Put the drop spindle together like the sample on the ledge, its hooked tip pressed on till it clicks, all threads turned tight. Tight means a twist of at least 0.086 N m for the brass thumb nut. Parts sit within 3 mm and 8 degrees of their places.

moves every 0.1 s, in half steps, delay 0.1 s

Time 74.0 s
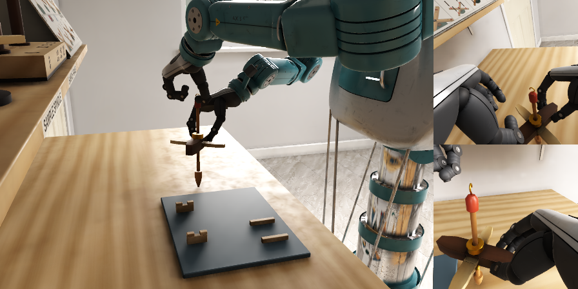C519 R493572466479576439406501533019t515529624i523563626m506563625e569536547 L487545446522589540588500452015t518474606i517432607m507456574e547503362

R500524498502500498500 L503502505534496482500
R500516498 L502502502534496482500
L502502502532496484500
L501502504527496485500
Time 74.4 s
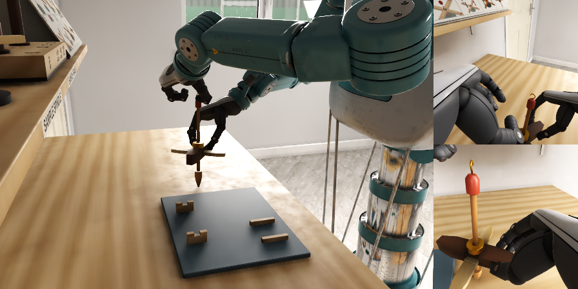C519 R493575466480577440406502533019t515529624i523563626m506563625e569537546 L487545447531573561589500454015t518474606i517432607m507456574e551510362

L501502504520496490500
L502502502513498494500
hold
hold
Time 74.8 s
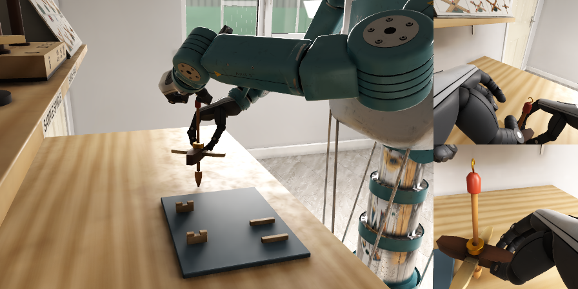C519 R493575466480577440406502533019t515529624i523563626m506563625e569537546 L488545448534564569590500456015t518474606i517432607m507456574e552513363

L500500500
hold
R500500498502500500500
R501502494506500499500
R500504492508502500500
R499506494506502499500
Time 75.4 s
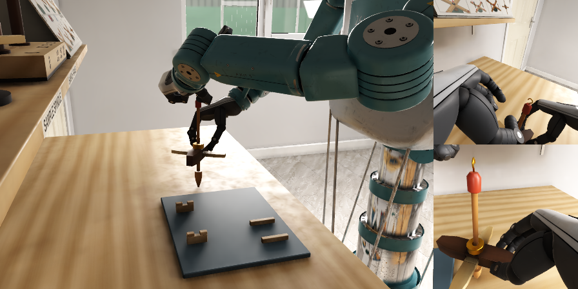C519 R493576465480579442406501534019t515529624i523563626m506563625e569538544 L488545448534565569590500456015t518474606i517432607m507456574e552514363

R501506496
R500506498502500498500
R500506498
R500508500
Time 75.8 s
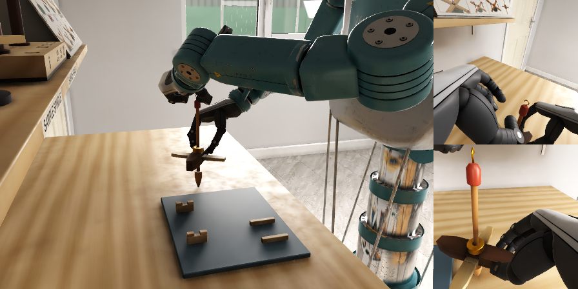C519 R493577464480581444406501534019t515529624i523563626m506563625e568539542 L488545448534565569590500456015t518474606i517432607m507456574e552514363

R500508500498498500500
R502506500
R500506500
R500506500
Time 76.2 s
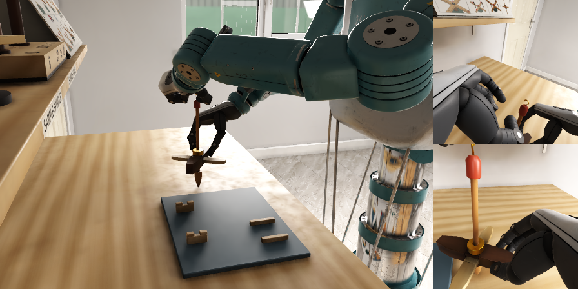C519 R493579464481580444406501533019t515529624i523563626m506563625e569539543 L488545448534565569590500456015t518474606i517432607m507456574e552514363

R500504498
hold
R500502500
hold
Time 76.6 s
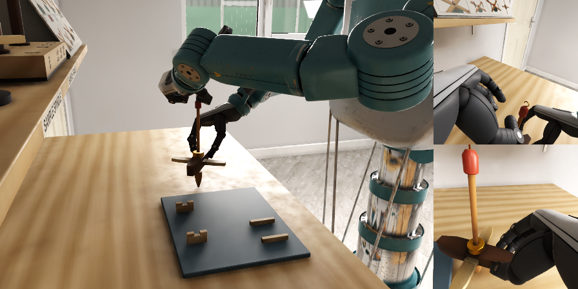C519 R493580464481580444406501533019t515529624i523563626m506563625e569539542 L488545448534565569590500456015t518474606i517432607m507456574e552514363

hold
hold
R500502502492502498500
R502506502487502495500
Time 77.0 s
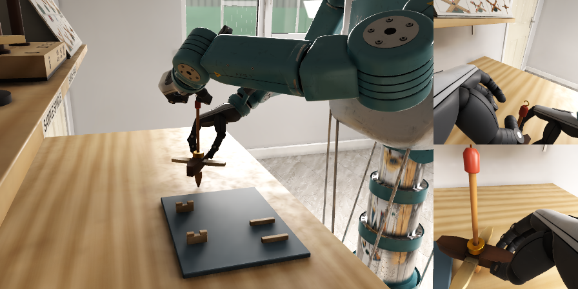C519 R493580464481580443406501534019t515529624i523563626m506563625e569539542 L488545448534565569590500456015t518474606i517432607m507456574e552514363

R502508500
R500506498500500500500
R501504496504500501500
R499504496506500499500
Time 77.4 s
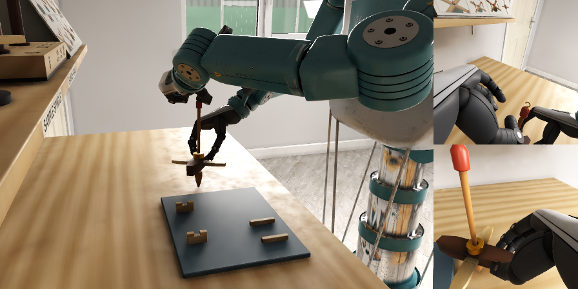C519 R493581464482578440406504534019t515529624i523563626m506563625e570539542 L488545448534565569590500456015t518474606i517432607m507456574e552514363

R499502496510500500500
R499500494512500502500
R501502496509500504500
R500506498
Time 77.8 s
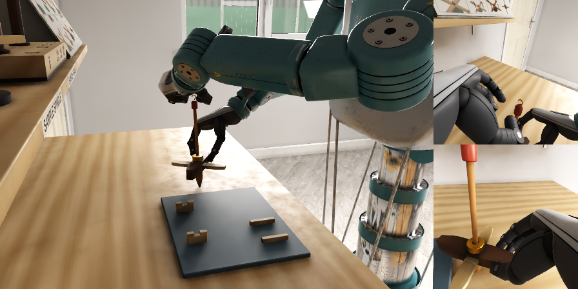C519 R493582463481582446406501534019t515529624i523563626m506563625e569540540 L488545448534565569590500456015t518474606i517432607m507456574e552514363

hold
hold
hold
L500508510499500494500
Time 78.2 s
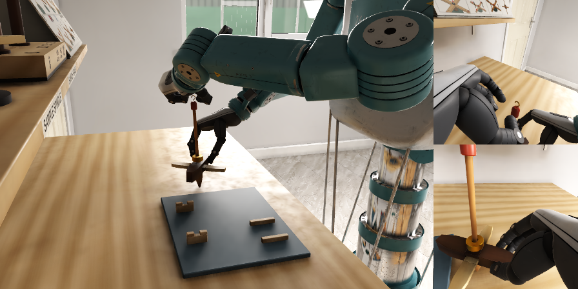C519 R493583463480582447406500534019t515529624i523563626m506563625e569540539 L488545448534565569590500456015t518474606i517432607m507456574e552514363

L498516520500500490500
L499518524500500492500
L502516523499500494500t500497500i500503500
L504514519t500495500i500505500
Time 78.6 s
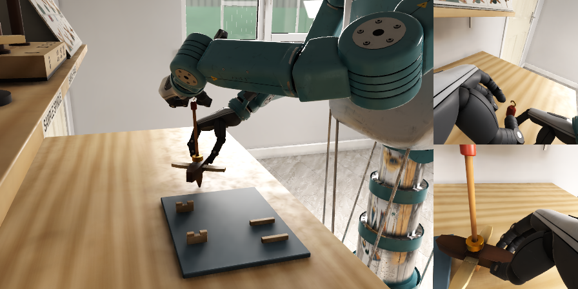C519 R493583463480582447406500534019t515529624i523563626m506563625e569540539 L488548453538563568589495456014t518474606i517432607m507456574e551514368

L506512513
L505508507i501505500
Li501505500
Lt500499500i500505500
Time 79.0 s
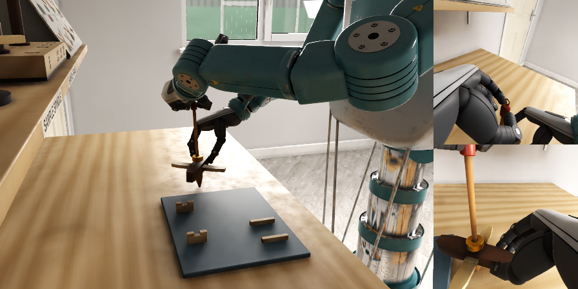C519 R493583463480582447406500534019t515529624i523563626m506563625e569540539 L489550455538562568590494456006t518469606i518439608m507456574e551515369

Lt500498500i500505500
Lt500497500i500505500
Lt500499500i500501500
Lt500498498i500502498m499500499
Lt501495497i501505496m500500497
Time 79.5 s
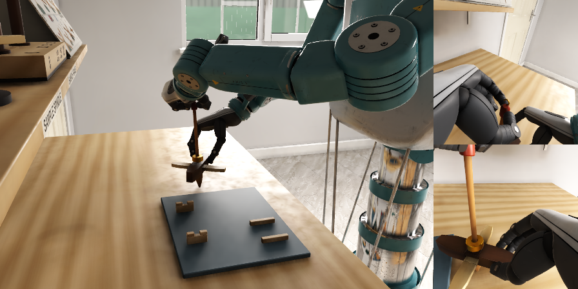C519 R493583463480582447406500534019t515529624i523563626m506563625e569540539 L489550455538563568590494456003t517468607i518442608m507456574e551515369

Lt501492496i502508495
Lt501494497i501507496m500500497
Lt501493498i501508497m500500497
Lm500500497
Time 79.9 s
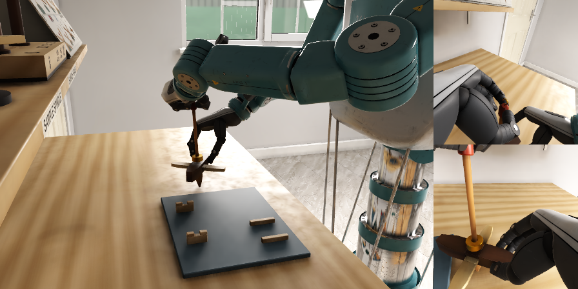C519 R493582463480582447406500534019t515529624i523563626m506563625e569540539 L489550455538563568590494456001t518466605i519443607m507456571e551515369

Lt501493497m500500497
Lm500500497
Lt501496498i501504498m500500499
Lt500501500i500501500m500500502
Li500499500m500500502
Lt500502500i500499499
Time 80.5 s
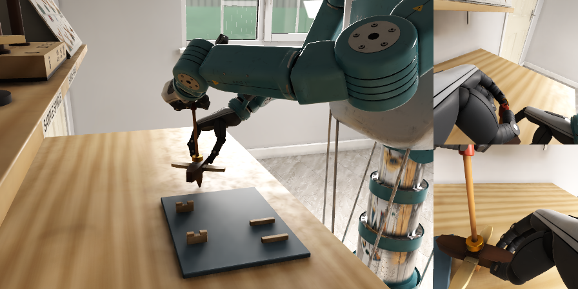C519 R493583463480582447406500534019t515529624i523563626m506563625e569540539 L489550455538562568590494456003t518467606i518442608m507456569e551515369

Lt500502500i500498499
Lt500503500i500498500
Lt500504500i500496500
Lt500502500i499496500m500500502
Lm500500504
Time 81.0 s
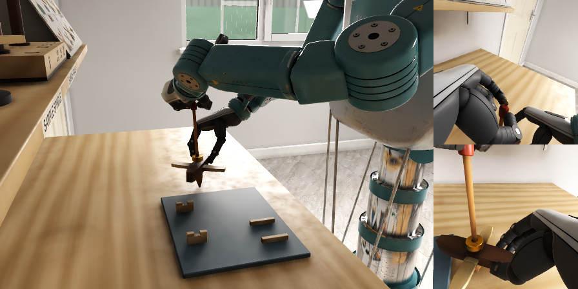C519 R493583463480582447406500534019t515529624i523563626m506563625e569540539 L489550455538563568590494456008t518471606i518438608m507456569e551515369

Lt500499500
L498500498i500499500
L495502495m500500502
L495502493
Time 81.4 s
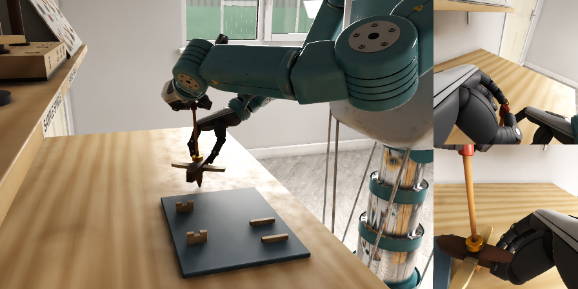C519 R493583463480582447406500534019t515529624i523563626m506563625e569540539 L488550454538563568590494456009t518470606i518436608m507456573e551515369

hold
hold
hold
Lt500495500i501505500
L502500500
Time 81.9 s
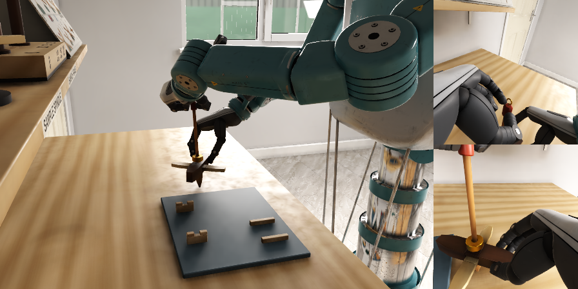C519 R493583463480582447406500534019t515529624i523563626m506563625e569540539 L488550453538563568590494456007t518469606i518437608m507456574e551515369

Li500505500
Lt500498500i500505500
Lt500502499i500501499
Lt500499498i501503497m500500498
Lt500495497i501505496m500500497
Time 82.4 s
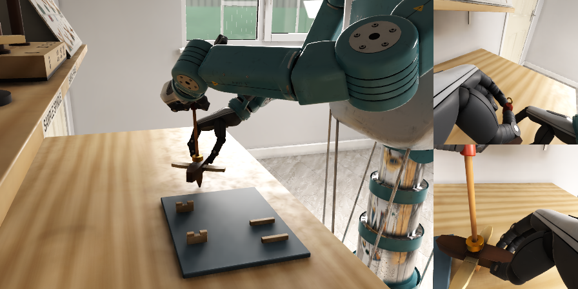C519 R493583463480582447406500534019t515529624i523563626m506563625e569540539 L488550454538563568590494456003t518467606i518442607m507456573e551515369

Lt501494497m500500497
Lt501493498i501507498m500500497
Lt501493497m500500497
Lt501492496i502508496m500500497
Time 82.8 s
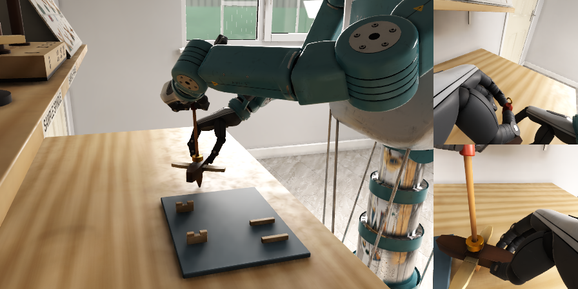C519 R493583463480582447406500534019t515529624i523563626m506563625e569540539 L488550454538562568590494456002t518466606i518442608m507456569e551515369

Rt504526491m500490496 Lt501490495i502509495m500500497
Lm500500497
L500502500t501489495i501511495m500500497
L500506500m500500497
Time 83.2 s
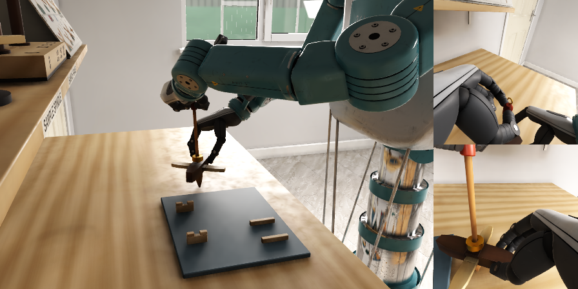C519 R493583463480582447406500534019t515529624i523563626m506563625e569540539 L488550454538562568590494456002t518466606i519442608m507456566e551515369

L500508498t501488494i502512494
L502510498t502486492i503514492m500499498
Lt501483490i503515490
Lt502481489i504517489
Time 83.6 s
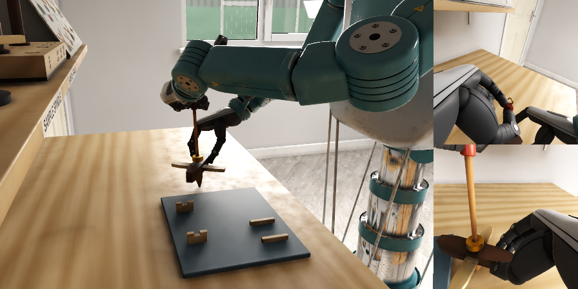C519 R493583463480582447406500534019t515529624i523563626m506563625e569540539 L488550454538562569590495456002t518466606i519442608m507455563e551515369

Lt502479487i504519487
Lt502477485i504521485
hold
L502508498500500500500
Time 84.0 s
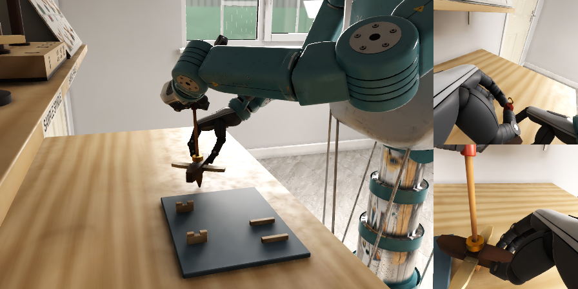C519 R493583463480582447406500534019t515529624i523563626m506563625e569540539 L488550454538562569590495456002t518466606i519442608m507455563e551515369

L507508497500500502500
L511508498501500504500e507502485
L511508496501500504500e507504485
L509508498499500504500
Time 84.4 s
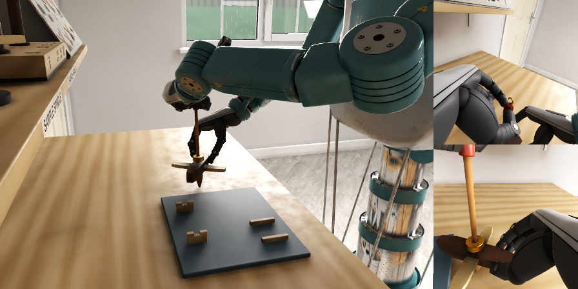C519 R493583463481582447406500534019t515529624i524563626m506563625e569541539 L490550453536563569590497456002t518466606i519442608m507455563e552516367

L506508499500500502500
hold
L502508498500500500500
hold
hold
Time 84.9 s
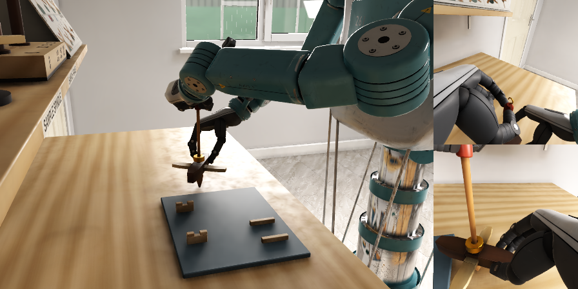C519 R493583463481582447406500534019t515529624i524563626m506563625e569541539 L490550453535563569590499456002t518466606i519442608m507455563e553516366

Rt502514496i499491497m500495498
Rt501500500i500500501m500499500
Rt500499500i500501500m500501500
Rt500499500i500502500m500502500
Rt500499500i500502500m500502500
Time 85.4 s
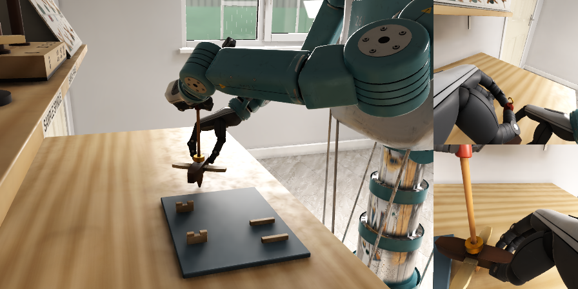C519 R493582463480582447406500534023t515526625i524564626m506564626e569541539 L490550453535563569590499456002t518466606i519442608m507455563e553516366

Rt500498500i500503500m500503500
Rt500493500i500508500m500508500
Rt500495500i500507499
R500502500t500497500
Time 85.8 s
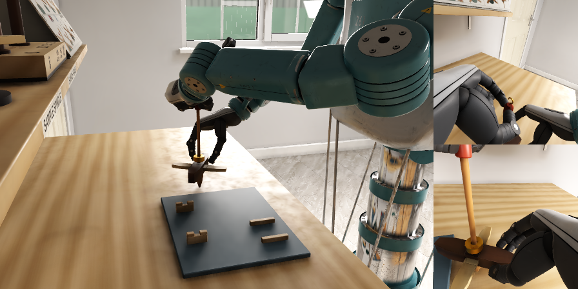C519 R493582463480582447406500534033t515522625i524570626m506570626e569541539 L490550453535563569590499456002t518466606i519442608m507455563e553516366

Rm500501500
hold
R500500500t500501500
R501492504t500499500i500501500m500502500e494492511
R504478513e494488521
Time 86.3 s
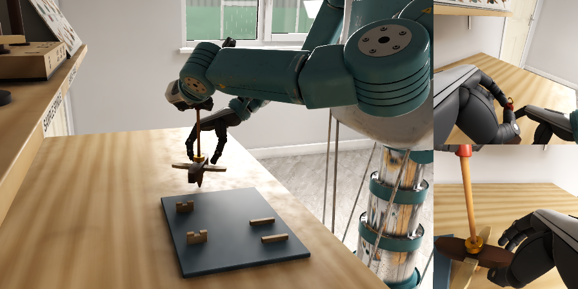C519 R493582463480582447406500534037t515521625i524573625m506572626e569540540 L490550453535563569590499456002t518466606i519442608m507455563e553516366

R503464515496496499500i500501500
R501456504490492500500
R499456494487490502500
R498468491489492502500
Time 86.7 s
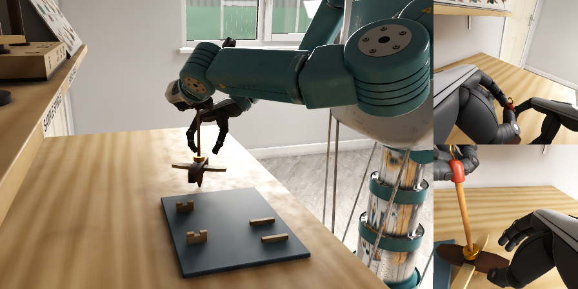C519 R494574464482580442405501531039t515520625i524574625m506574626e567537546 L490550453535563569590499456002t518466606i519442608m507455563e553516366

R495480493493494503500
R496492497
hold
hold
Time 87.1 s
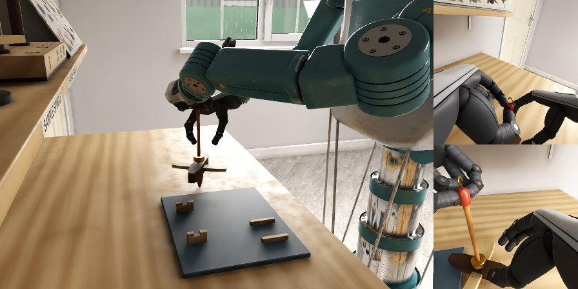C519 R493571463483577438404501527039t515520625i524574625m506574626e567536547 L490550453535563569590499456002t518466606i519442608m507455563e553516366

hold
Rt500496500i499505501m500496498
Rt500487501i497515502m499482487
Rt500476500i495524500m499471467
Rt501473498i493525497m500476458
Rm501489465
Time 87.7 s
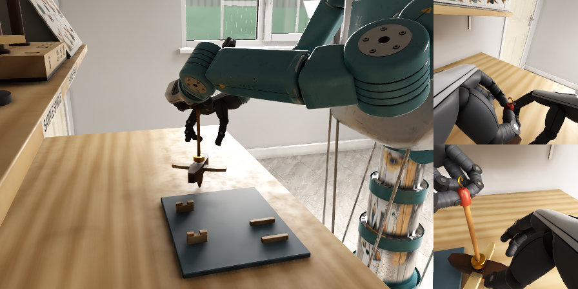C519 R493571463483577438404501527054t514502626i520594627m505549602e567536547 L490550453535563569590499456002t518466606i519442608m507455563e553516366

hold
Rt500496499m500500493
Ri499501500
hold
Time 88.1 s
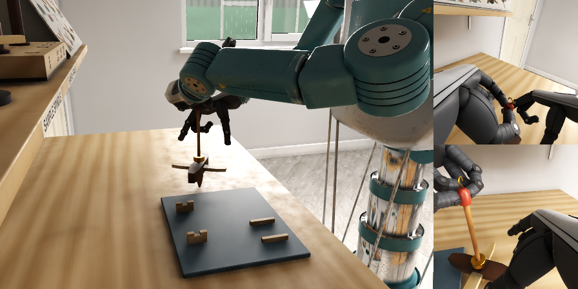C519 R493571463483577438404501527072t515488623i516606624m506544575e567536547 L490550453535563569590499456002t518466606i519442608m507455563e553516366

Rt500507502i499493502
Rt500513502i500488502
Rt500516501i500488501
hold
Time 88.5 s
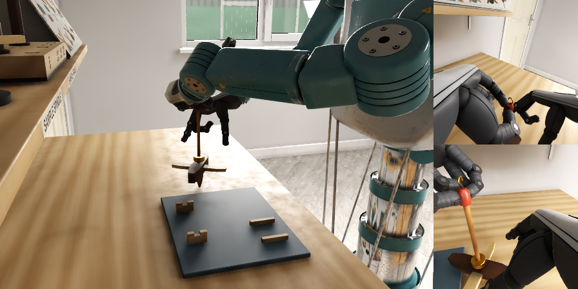C519 R493571463483577438404501527054t515500625i515593627m506544575e567536547 L490550453535563569590499456002t518466606i519442608m507455563e553516366

Rt500509499i500497498
Rt500511500i500494499
Rt500506500i500491499
Rt500505500i500496500
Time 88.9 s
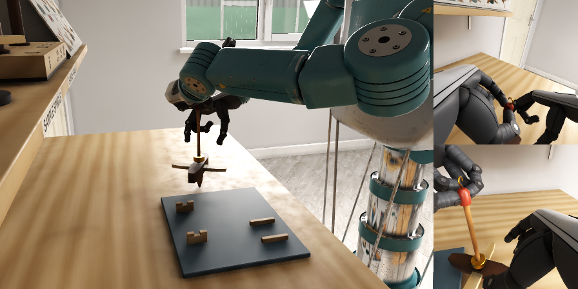C519 R493571463483577438404501527038t515511624i515585625m506544575e567536547 L490550453535563569590499456002t518466606i519442608m507455563e553516366

Rt500503500i500495500
Rt500504500i500494500m500500499
Rt500499500i500499500
Rt500504500i500495500
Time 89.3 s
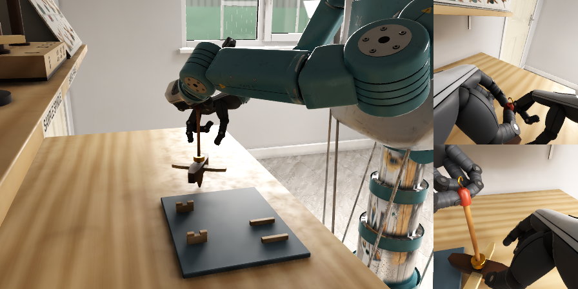C519 R493571463483577438404501527032t515514624i515579625m506544574e567536547 L490550453535563569590499456002t518466606i519442608m507455563e553516366

Rt500501500i500498500
R498508491t500504500i500495500
R495518485t500500499i500499500
R494524480t500507499i500493499m500500499
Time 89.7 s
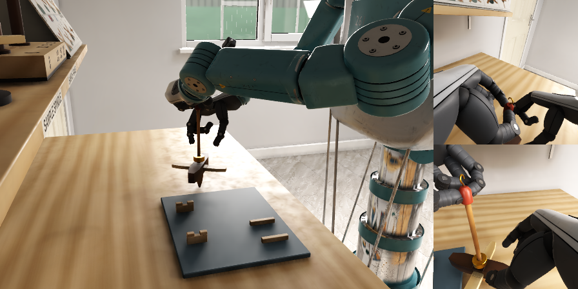C519 R493572461483577438404501527028t515517624i515576625m506544574e567537545 L490550453535563569590499456002t518466606i519442608m507455563e553516366

R494524478t500501500i500498500m500500501
R496522481t500504500i500495499m500500501
R495520483t501513498i501486497m500500498
Rt500500501i500501500m501500500
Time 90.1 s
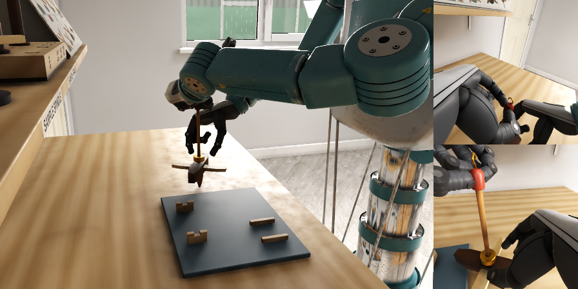C519 R492577457483577438404501527018t515523624i516568624m506544574e566540540 L490550453535563569590499456002t518466606i519442608m507455563e553516366

R499504496t500497501m500500501
hold
Rt499500500i500501501
Rt500501500
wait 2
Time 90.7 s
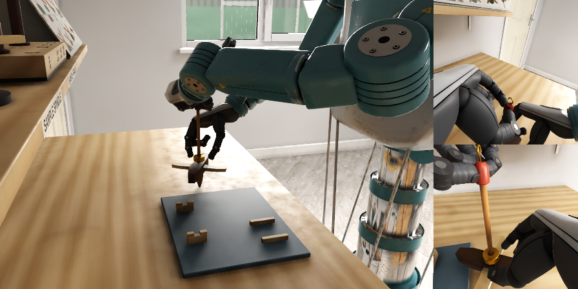C519 R492578457483577438404501527021t515522625i516572626m506544575e566540539 L490550453535563569590499456002t518466606i519442608m507455563e553516366

hold
R481504504
R468506506
R478504500
R496502491t500501500
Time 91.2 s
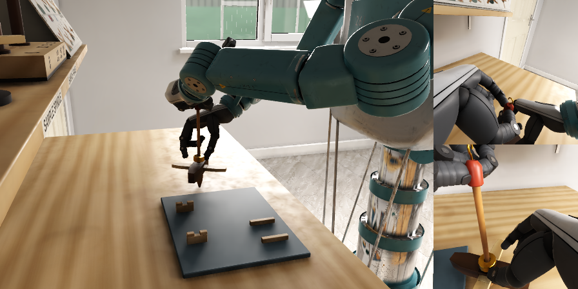C519 R488578457484577438404501527023t514519625i516572626m506544575e564539539 L490550453535563569590499456002t518466606i519442608m507455563e553516366

R501500484e494502491
R499500482t502504500
R496502481
R497502481t503506499
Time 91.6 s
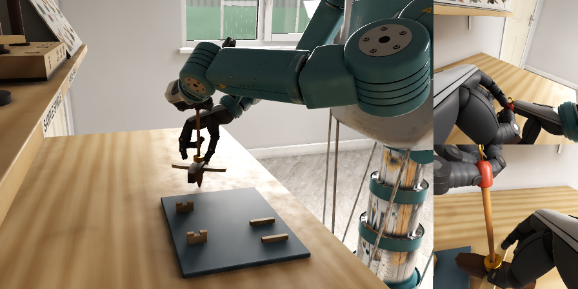C519 R488578454484577438404501527025t514518625i516572626m506544575e563540537 L490550453535563569590499456002t518466606i519442608m507455563e553516366

R516500483t503507499
R533498486t503508499
R531500498t501504500
R515500509t499499500
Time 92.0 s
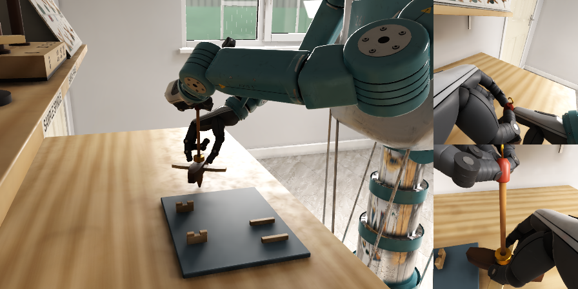C519 R493578452483577438404501527018t516525624i516574626m506544575e566541535 L490550453535563569590499456002t518466606i519442608m507455563e553516366

R508502514t499497500
R510502512i499496499
R512502510i499495499 Lt501478485i504521484
R508500510
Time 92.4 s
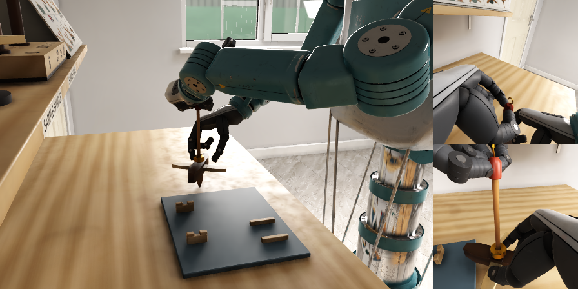C519 R495578455483577439404501528021t516523624i515574626m506544575e568541538 L490550453535563569590499456002t518466606i519442608m507455563e553516366

R475500514i500494499
R446500516
R456500508i500498500e467490500
R487500495i500501500
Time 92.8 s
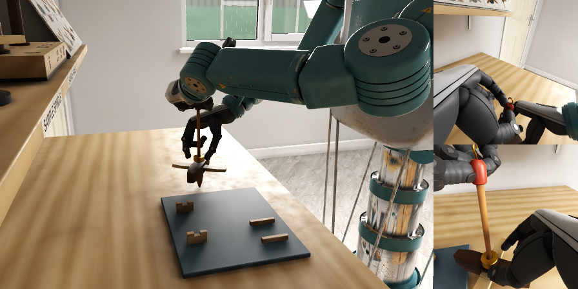C519 R488578457484577438404501527022t514520624i515569625m506543574e564539539 L490550453535563569590499456002t518466606i519442608m507455563e553516366

R500500488i500502500
R501502484t501503500
R497502481t501503500
R497500481t502504500
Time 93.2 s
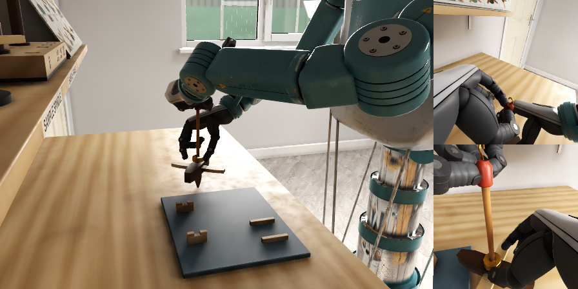C519 R488578454484577438404501527022t514520624i515571625m506544575e563540537 L490550453535563569590499456002t518465606i519442608m507455563e553516366

R516500483
R535500486
R531500498t501501500
R515500509t500499500i500499500
